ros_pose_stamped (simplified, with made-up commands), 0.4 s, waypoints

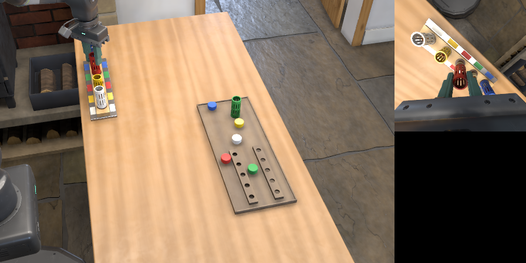R 406 376 119, 0 0 -100, -69 73 0, 26. Base. Camera 359 -895 1040, 20 68 -71, 96 -28 0
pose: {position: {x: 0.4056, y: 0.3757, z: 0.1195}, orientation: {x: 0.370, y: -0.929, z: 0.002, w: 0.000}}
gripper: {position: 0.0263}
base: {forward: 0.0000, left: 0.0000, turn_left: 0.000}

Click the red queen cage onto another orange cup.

pose: {position: {x: 0.4064, y: 0.3757, z: 0.1119}, orientation: {x: 0.370, y: -0.929, z: 0.001, w: 0.001}}
gripper: {position: 0.0009}
base: {forward: 0.0000, left: -0.0001, turn_left: 0.000}
